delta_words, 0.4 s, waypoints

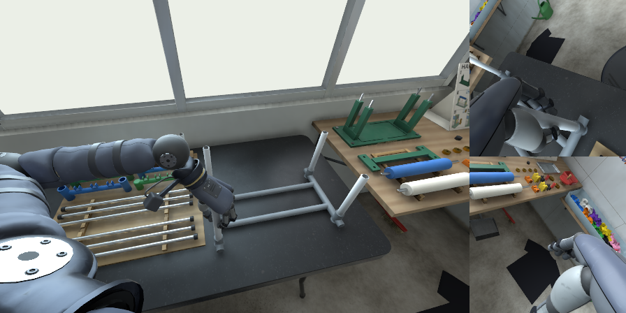R 540 275 24, 0 100 0, 81 0 58, 96, tips 15 -12 123, 21 106 124, 4 106 125, -13 107 122, -28 104 102. L -48 471 262, -6 100 4, -94 -8 32, 13, tips 15 -32 124, 24 -59 125, 6 -61 124, -10 -43 56, -22 -42 51. Base. Head 26 43. Camera 618, 0 68 73, 100 0 0

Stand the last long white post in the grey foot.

R right 0 ccw 1 L down 13 close 13t501491497i499505498m500502499r500500500l500500500 B500500499
